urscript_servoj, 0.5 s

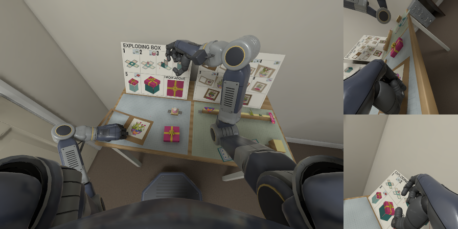R joints 0 51 -10 110 41 -92 10, 500 4 320, 22 50 -83, 74 47 48, 16, tips 17 25 106, 17 69 108, 6 43 74, -10 40 66, -22 39 60. L joints 107 17 -74 105 76 -108 -100, 340 249 13, 31 -24 -92, -3 96 -27, 0, tips 21 -44 80, 17 -48 125, 6 -44 74, -10 -40 66, -22 -38 60. Torso joints 531. Base. Head 0 56. Camera 103 1 580, 56 0 -83, 0 -100 0
servoj([-0.0036, 0.8935, -0.1725, 1.9143, 0.7181, -1.6120, 0.1661]) # right
rq_move(212) # right
set_thumb([0.017, 0.025, 0.106]) # right
set_index([0.017, 0.069, 0.108]) # right
set_middle([0.006, 0.043, 0.074]) # right
set_ring([-0.010, 0.040, 0.066]) # right
set_little([-0.022, 0.039, 0.060]) # right
servoj([1.8725, 0.3016, -1.2934, 1.8298, 1.3236, -1.8810, -1.7445]) # left
rq_move(255) # left
set_thumb([0.021, -0.044, 0.080]) # left
set_index([0.017, -0.048, 0.125]) # left
set_middle([0.006, -0.044, 0.074]) # left
set_ring([-0.010, -0.040, 0.066]) # left
set_little([-0.022, -0.038, 0.060]) # left
set_torso([0.531])
set_base([0.000, 0.000, 0.0000])
set_head([0.0000, 0.9774])

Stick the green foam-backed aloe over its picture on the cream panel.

servoj([0.4314, 0.9522, -0.4764, 1.9669, 0.9533, -1.5812, 0.0352]) # right
set_thumb([0.017, 0.025, 0.107]) # right
set_ring([-0.010, 0.040, 0.067]) # right
set_little([-0.021, 0.039, 0.060]) # right
servoj([1.8744, 0.2976, -1.2976, 1.8256, 1.3160, -1.8791, -1.7492]) # left
set_thumb([0.021, -0.044, 0.081]) # left
set_index([0.016, -0.054, 0.126]) # left
set_torso([0.532])
set_base([0.000, 0.000, 0.0001])
